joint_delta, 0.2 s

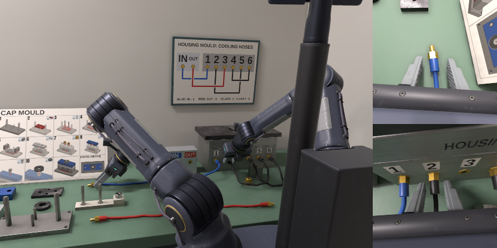R joints -5 37 12 108 81 -31 95, 579 -119 62, 66 -1 -75, -1 -100 0, 30. L joints 27 49 28 86 86 -76 122, 557 429 20, 12 67 -73, 98 -17 0, 40. Torso joints 528. Base. Camera -525 389 526, 93 -26 -25, -26 -97 4

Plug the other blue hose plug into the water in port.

L502502499501498503502500
